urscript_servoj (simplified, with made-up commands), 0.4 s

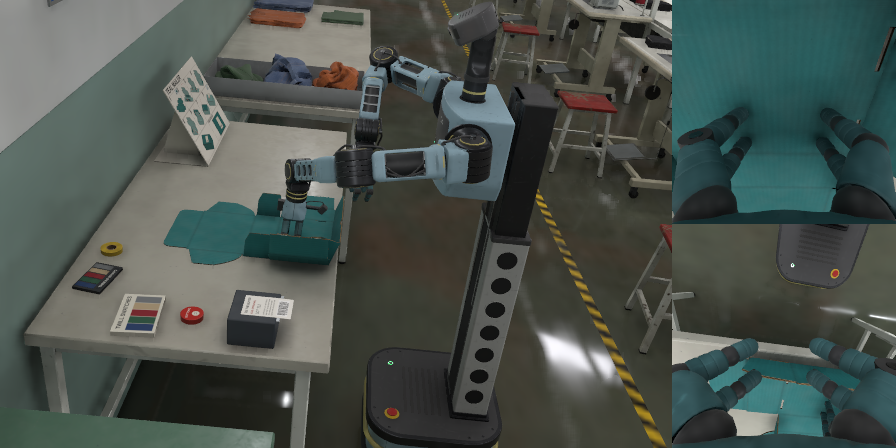R joints 100 48 -122 135 -103 68 168, 311 -144 865, 1 1 -100, -17 98 1, 46, tips 19 -31 115, 19 31 115, -19 31 115, -19 -31 115. L joints 85 13 -113 76 -92 63 155, 498 37 798, 5 0 -100, 0 100 0, 75, tips 19 46 131, 19 -45 132, -19 -46 131, -19 46 131. Torso joints 694. Base. Camera 362 1748 1807, 1 -88 -48, -99 -5 8
right: servoj([1.7527, 0.8372, -2.1283, 2.3547, -1.7957, 1.1805, 2.9248])
right: rq_move(150)
right: set_thumb([0.019, -0.031, 0.115])
right: set_index([0.019, 0.031, 0.115])
right: set_middle([-0.019, 0.031, 0.115])
right: set_ring([-0.019, -0.031, 0.115])
left: servoj([1.4784, 0.2252, -1.9804, 1.3225, -1.6030, 1.1077, 2.7041])
left: rq_move(84)
left: set_thumb([0.019, 0.046, 0.131])
left: set_index([0.019, -0.045, 0.132])
left: set_middle([-0.019, -0.046, 0.131])
left: set_ring([-0.019, 0.046, 0.131])
set_torso([0.694])
set_base([0.000, 0.000, 0.0000])

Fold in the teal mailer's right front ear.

right: servoj([1.7333, 0.8378, -2.1102, 2.3503, -1.7902, 1.1949, 2.9186])
right: rq_move(149)
right: set_thumb([0.019, -0.032, 0.115])
left: servoj([1.4571, 0.2149, -2.0014, 1.3122, -1.6344, 1.0768, 2.7215])
left: rq_move(67)
left: set_thumb([0.018, 0.045, 0.132])
left: set_index([0.019, -0.052, 0.132])
set_torso([0.693])
